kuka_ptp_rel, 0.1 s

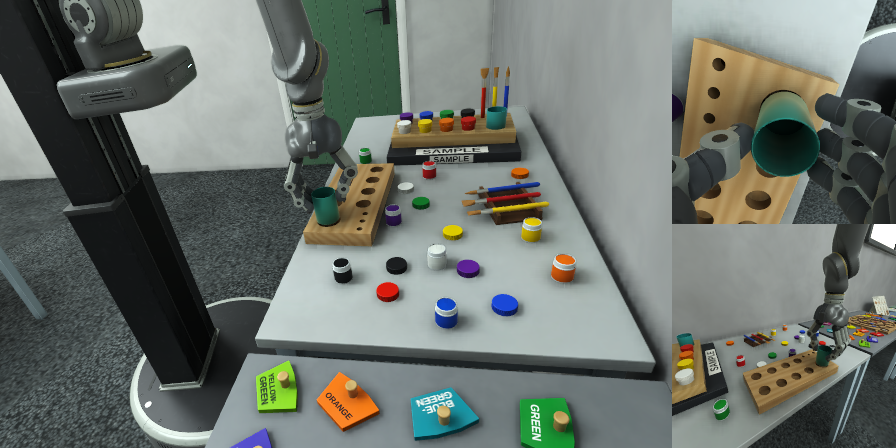R joints 16 45 -6 123 13 16 140, 458 -154 102, 0 0 -100, -100 0 0, 48, tips 0 -36 176, 30 33 178, 0 35 178, -30 33 178. Torso joints 918. Base. Camera 549 -961 530, -8 84 -53, 99 0 -14

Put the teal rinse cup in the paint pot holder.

PTP_REL {A1 0.40, A2 0.32, A3 0.41, A4 -0.16, A5 -0.78, A6 -0.27, A7 -1.21}
GRIP(32.6)
